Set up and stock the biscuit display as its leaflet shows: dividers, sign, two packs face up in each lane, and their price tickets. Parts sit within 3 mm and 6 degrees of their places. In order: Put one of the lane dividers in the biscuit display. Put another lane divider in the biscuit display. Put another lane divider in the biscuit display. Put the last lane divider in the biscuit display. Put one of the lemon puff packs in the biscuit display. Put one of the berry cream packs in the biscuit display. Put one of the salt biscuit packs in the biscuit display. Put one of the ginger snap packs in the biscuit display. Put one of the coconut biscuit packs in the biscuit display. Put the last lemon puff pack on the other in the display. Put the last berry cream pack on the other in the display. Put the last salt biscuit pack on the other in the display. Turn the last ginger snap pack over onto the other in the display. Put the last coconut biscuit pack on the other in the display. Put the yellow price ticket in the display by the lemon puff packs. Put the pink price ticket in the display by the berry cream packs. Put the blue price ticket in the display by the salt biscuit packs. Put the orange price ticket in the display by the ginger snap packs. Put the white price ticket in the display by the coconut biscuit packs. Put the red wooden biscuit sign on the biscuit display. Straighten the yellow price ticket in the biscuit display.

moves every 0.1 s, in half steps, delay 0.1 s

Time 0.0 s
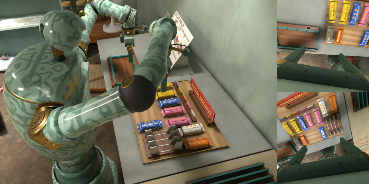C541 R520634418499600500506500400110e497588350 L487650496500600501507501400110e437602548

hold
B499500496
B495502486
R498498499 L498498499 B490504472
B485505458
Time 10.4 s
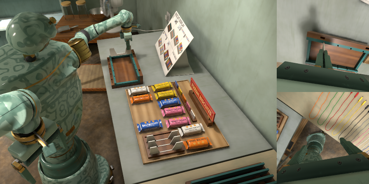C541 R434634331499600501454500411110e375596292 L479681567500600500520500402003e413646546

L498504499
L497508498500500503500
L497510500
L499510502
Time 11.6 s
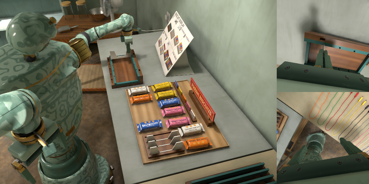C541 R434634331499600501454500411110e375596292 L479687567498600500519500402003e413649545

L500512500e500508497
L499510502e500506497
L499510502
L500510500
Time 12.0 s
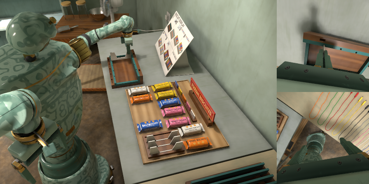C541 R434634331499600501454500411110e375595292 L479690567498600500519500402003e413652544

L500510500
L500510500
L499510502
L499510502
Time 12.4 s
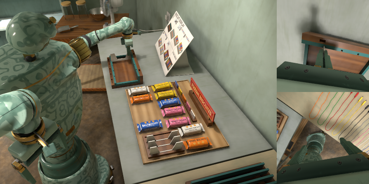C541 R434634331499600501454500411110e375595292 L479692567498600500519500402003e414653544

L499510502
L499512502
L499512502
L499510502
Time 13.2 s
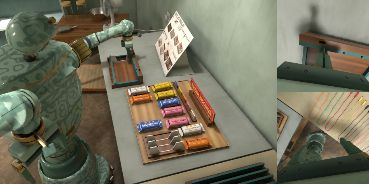C541 R434634330499600501454500411110e375595292 L479696567499600500519500402003e414656542

hold
hold
hold
hold
hold
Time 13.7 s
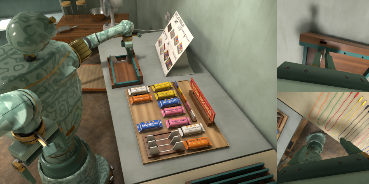C541 R434634331499600501454500411110e375595292 L479696567499600500519500402014e413656542

L500494500
L500470500e500484507
L501442496e498466513
L508428473
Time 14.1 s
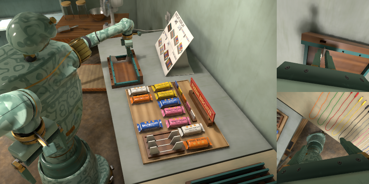C541 R434634331499600501454500411110e375596292 L479692567499600500519500402014e414655543

L517430448
L525454424e505452514
L531480406e516474509
L534496398e527480508
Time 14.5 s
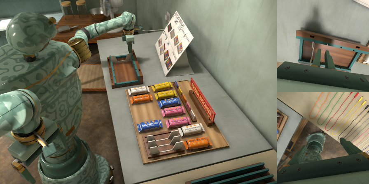C541 R434634331499600501454500411110e375595292 L483680555499600501519501402014e414643547

L536502395e534482508
L535502394e544480508
L533504395e554484505
L533502395e562482504
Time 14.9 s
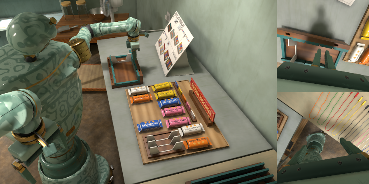C541 R434634331499600501454500411110e375596292 L491680532499600501519501402014e421638548

L533502395e573482499
L536502395e577480497
L535504396e584478491
L535502396e589476484
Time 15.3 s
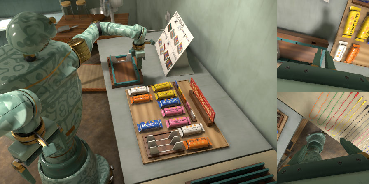C541 R434634331499600501454500411110e375595292 L499680510499600501519501402014e437634548

L536502395e595478473
L535502394
L535500396
L536500395
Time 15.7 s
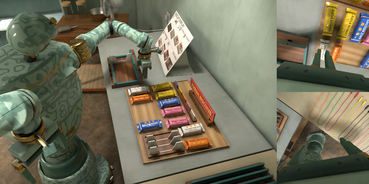C541 R434634331499600501454500411110e375596292 L506681487499600501519502402014e458629543

L536502395
L536502395
L536500395497500498500e582476424
L536500395
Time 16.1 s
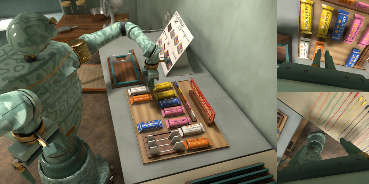C541 R434634331499600501454500411110e375596292 L514682464499600501519501402014e478624530

L535500396
L536500395498500499500
L539500394
L537502398
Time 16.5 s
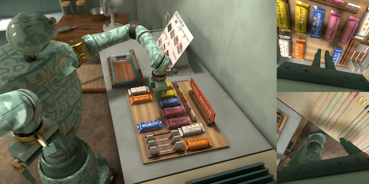C541 R434634330499600501454500411110e375595292 L522682442499600501520501402014e494620511

L536500395
L536500395
L537502398
L536508402
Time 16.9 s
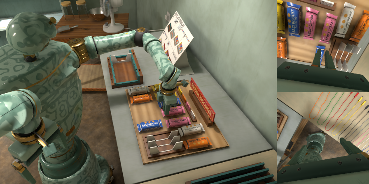C541 R434634330499600501454500411110e375595292 L529683419499600501520501402014e502620489

L532514414
L525520436
L516522462
L509514484
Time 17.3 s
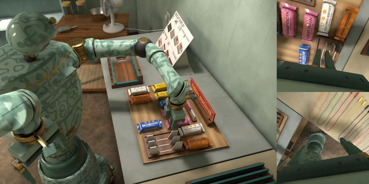C541 R434634330499600501454500411110e375595292 L535687403499600501520501402014e504623469

hold
L501498498
hold
L500502500
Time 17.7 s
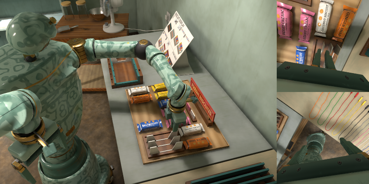C541 R434634331499600501454500411110e375595292 L536688402500600500520500402014e504624466

L502516501
L502530501501500498500
L500534500
L500534500
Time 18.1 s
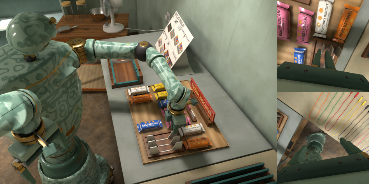C541 R434634330499600501454500411110e375596292 L536693402500600501520501402014e504626465

L499526502
L499518502
L499508502
hold
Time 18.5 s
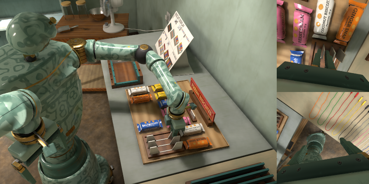C541 R434634330499600501454500411110e375596292 L536698402500600501520501402014e504629465

hold
L500498500498500499486
hold
hold
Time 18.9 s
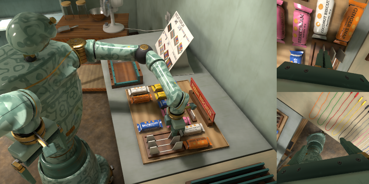C541 R434634330499600501454500411110e375596292 L536698402501600500519500402003e504629465

hold
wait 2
L500470500
L499438502
L495412514500500500500
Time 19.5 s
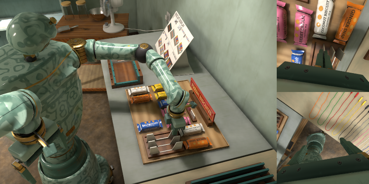C541 R435634330499600501454500411110e375596292 L536694402501600500519500402003e504628466

L492408531
L486426562
L480454590
L478478606
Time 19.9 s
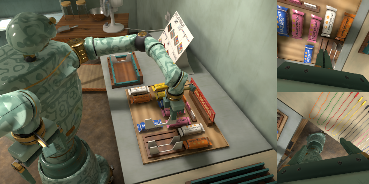C541 R434634330499600501454501411110e375596292 L534677411502600500520500402003e504618475

L476492612
L476498612
L476500609
L477500610
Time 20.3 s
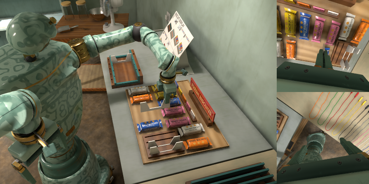C541 R434634330499600501454501411110e375596292 L529675434502600500520499402003e499617498

L476500612
L473502612
L472502611
L471500608
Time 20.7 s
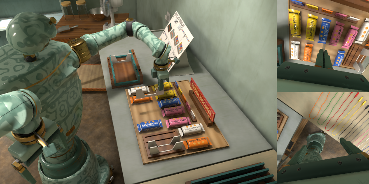C541 R434634331499600501454501411110e375596292 L524675458501600500520499402003e488620519

L470500607
L467500608
L466500609
L463500610
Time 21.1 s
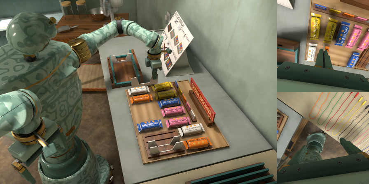C541 R434634331499600501454501411110e375596292 L517675481501600500519499402003e472624535

L460500607e408530543
L455500606e407534538
L453502602e410532530
L451500603e408528523
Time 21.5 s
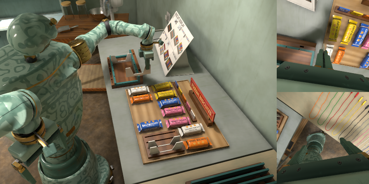C541 R434634330499600501454501411110e375596292 L508675504501600499519499402003e452631545

L449500602e410528513
L447500600e413526510
L446502599e418524503
L444502598e424524498
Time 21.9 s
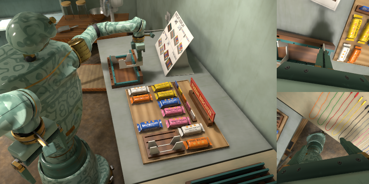C541 R434634331499600501454500411110e375595292 L497675526501600499519499402003e432637549

L444502598e432522494
L447508595e435512494
L452516584e446508492
L464526561503500500500
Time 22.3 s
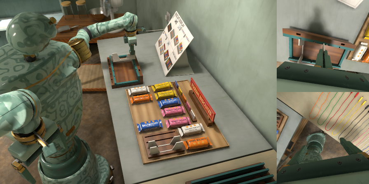C541 R434634331499600501454500411110e375596292 L485677546500600499519499402003e417642547

L481528536
L492520517
hold
hold
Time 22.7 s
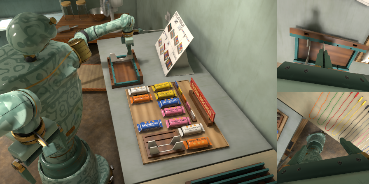C541 R434634331499600501454500411110e375596292 L482682552501600500519500402003e412646546

hold
L500500500
L502502501500500503500
L502506501
L500510500
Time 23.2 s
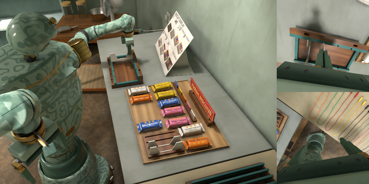C541 R434634331499600501454500411110e375596292 L482682552499600500519500402003e412646546

L500510500
L500510500
L500510500
L500510500
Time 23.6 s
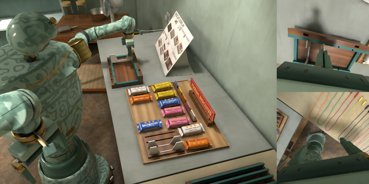C541 R434634331499600501454500411110e375596292 L482685552499600500519500402003e413647546

L500510500
L500510500e502512497
L499510502e504516495
L500512500
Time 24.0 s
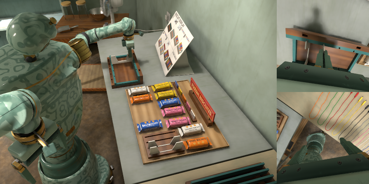C541 R434634331499600501454500411110e375596292 L482687552499600500519500402003e413649545

L500512500
L500510500
L500510500
L500510500
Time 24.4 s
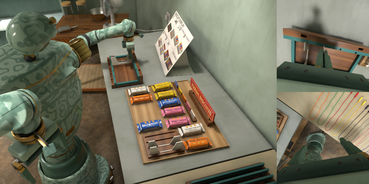C541 R434634331499600501454500411110e375595292 L482690552499600500519500402003e413651544

L499510502
L500510500
L500510500
L500510500
